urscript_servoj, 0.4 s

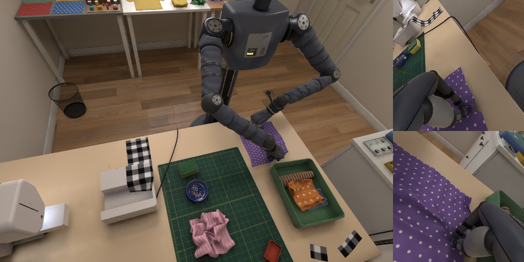R joints 65 18 -100 69 101 -36 -45, 521 26 766, 0 0 -100, 10 100 0, 0, tips 14 40 125, 17 53 126, 6 45 63, -10 43 56, -22 42 51. L joints 47 41 -95 117 50 -40 -8, 304 30 771, 1 0 -100, -3 100 0, 0, tips 15 -38 125, 16 -52 126, 6 -45 63, -10 -43 56, -22 -42 51. Torso joints 728. Base. Camera 874 -573 1677, -54 23 -81, 28 96 8
servoj([1.1422, 0.3066, -1.7484, 1.2107, 1.7575, -0.6244, -0.7909]) # right
rq_move(255) # right
set_thumb([0.014, 0.040, 0.125]) # right
set_index([0.017, 0.053, 0.126]) # right
set_middle([0.006, 0.045, 0.063]) # right
set_ring([-0.010, 0.043, 0.056]) # right
set_little([-0.022, 0.042, 0.051]) # right
servoj([0.8252, 0.7217, -1.6589, 2.0388, 0.8732, -0.7031, -0.1482]) # left
rq_move(255) # left
set_thumb([0.015, -0.038, 0.125]) # left
set_index([0.016, -0.052, 0.126]) # left
set_middle([0.006, -0.045, 0.063]) # left
set_ring([-0.010, -0.043, 0.056]) # left
set_little([-0.022, -0.042, 0.051]) # left
set_torso([0.728])
set_base([0.000, 0.000, 0.0000])

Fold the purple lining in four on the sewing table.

servoj([1.1620, 0.3212, -1.7492, 1.2456, 1.7454, -0.6306, -0.7600]) # right
set_thumb([0.018, 0.064, 0.115]) # right
set_index([0.021, 0.030, 0.116]) # right
set_middle([0.007, 0.045, 0.063]) # right
set_ring([-0.010, 0.044, 0.055]) # right
servoj([0.8394, 0.7312, -1.6486, 2.0711, 0.8809, -0.7269, -0.1350]) # left
set_thumb([0.018, -0.062, 0.115]) # left
set_index([0.021, -0.028, 0.115]) # left
set_ring([-0.010, -0.043, 0.055]) # left
set_base([0.000, 0.000, -0.0001])
